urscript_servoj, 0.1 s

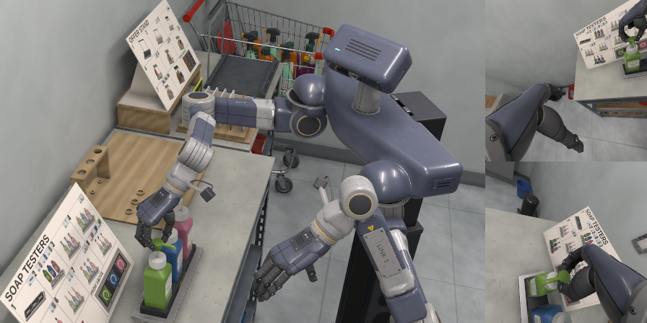R joints 16 88 -80 87 58 -77 53, 547 25 239, 0 0 -100, 95 32 0, 21, tips 14 26 124, 24 61 125, 7 63 125, -10 43 56, -22 42 51. L joints 80 81 -30 116 87 -115 26, 349 351 381, 0 0 -100, -100 0 0, 96, tips 15 12 123, 21 -106 124, 4 -106 125, -13 -107 122, -28 -104 102. Torso joints 636. Base. Camera 745 1159 1286, -27 -77 -57, -95 29 6
servoj([0.2833, 1.5397, -1.3947, 1.5234, 1.0187, -1.3400, 0.9215]) # right
rq_move(200) # right
set_thumb([0.014, 0.026, 0.124]) # right
set_index([0.024, 0.061, 0.125]) # right
set_middle([0.007, 0.063, 0.125]) # right
set_ring([-0.010, 0.043, 0.056]) # right
set_little([-0.022, 0.042, 0.051]) # right
servoj([1.3898, 1.4206, -0.5323, 2.0239, 1.5240, -2.0136, 0.4529]) # left
rq_move(0) # left
set_thumb([0.015, 0.012, 0.123]) # left
set_index([0.021, -0.106, 0.124]) # left
set_middle([0.004, -0.106, 0.125]) # left
set_ring([-0.013, -0.107, 0.122]) # left
set_little([-0.028, -0.104, 0.102]) # left
set_torso([0.636])
set_base([0.000, 0.000, 0.0000])

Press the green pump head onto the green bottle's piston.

servoj([0.2830, 1.5374, -1.3968, 1.5213, 1.0181, -1.3387, 0.9205]) # right
rq_move(240) # right
set_thumb([0.018, 0.051, 0.117]) # right
set_index([0.022, 0.050, 0.121]) # right
set_middle([0.006, 0.050, 0.119]) # right
set_ring([-0.011, 0.042, 0.056]) # right
